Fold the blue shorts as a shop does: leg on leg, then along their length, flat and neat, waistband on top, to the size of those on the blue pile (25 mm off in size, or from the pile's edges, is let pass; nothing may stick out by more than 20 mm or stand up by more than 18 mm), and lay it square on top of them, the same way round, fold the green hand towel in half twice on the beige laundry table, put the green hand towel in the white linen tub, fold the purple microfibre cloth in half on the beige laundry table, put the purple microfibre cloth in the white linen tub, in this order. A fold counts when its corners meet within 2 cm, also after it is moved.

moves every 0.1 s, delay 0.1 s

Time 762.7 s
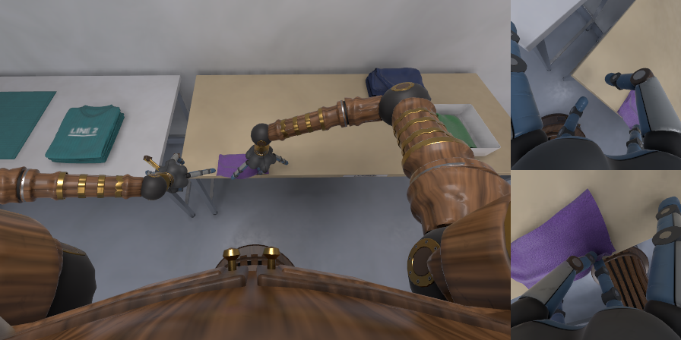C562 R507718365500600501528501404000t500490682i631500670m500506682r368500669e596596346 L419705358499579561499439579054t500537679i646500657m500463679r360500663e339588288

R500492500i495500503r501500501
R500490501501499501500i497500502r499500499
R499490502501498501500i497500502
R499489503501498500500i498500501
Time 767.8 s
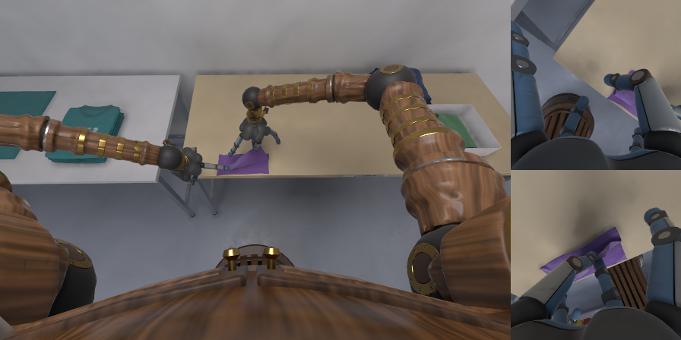C562 R502703387503600492527492404000t500490683i615500677m500506682r376500674e585588351 L435703362502593536506464593049t500534679i642500661m500466679r354500658e353574315

R502493494502503501500 L521499505489502501500t500498500i504500496m500502500r499500500e527489530
R502493493502504500500 L522500506490502501500i503500497e523496524
R503494493502504500500 L522500506490503501500i505500496m500499500e521505519
R502494493502503501500 L520501505490503501500e522504519
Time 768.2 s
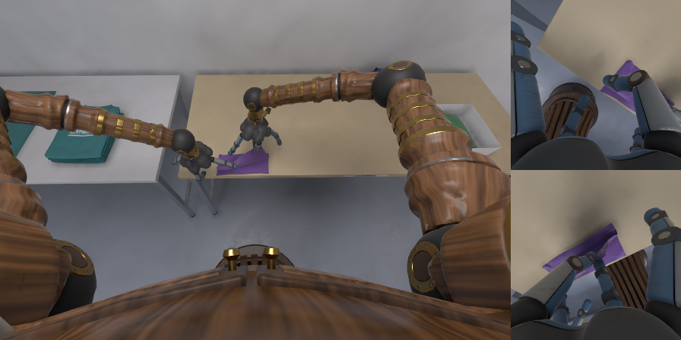C562 R503700385502600495522495403000t500490682i615500677m500506682r376500674e588585351 L444703364502598520510480597044t500532679i641500662m500468679r354500657e363570326

R502494493502503501500 L519501505491502501500t500499500m500501500
R502495493502503500500 L519501505492502501500i504500496
R502496493501502500500 L517502504492502501500i503500497
R502496494501502500500 L514502503493502501500
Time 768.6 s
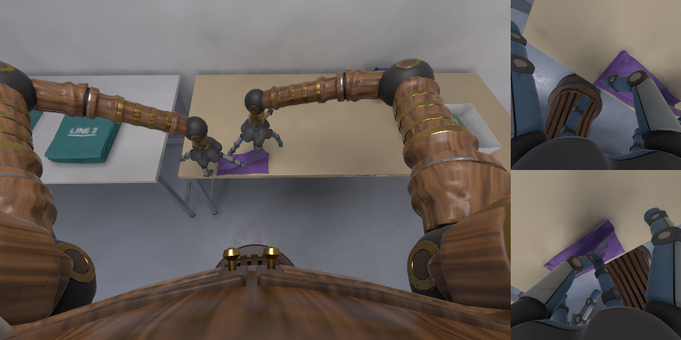C562 R503698383501600498518498402000t500490682i615500677m500506682r376500674e591584350 L453704366501600506514493599043t500531679i644500660m500469679r354500657e373570334

R501497495501502501500 L512501502495501500500
R501498497501501501500 L507500501497501500500
hold
hold
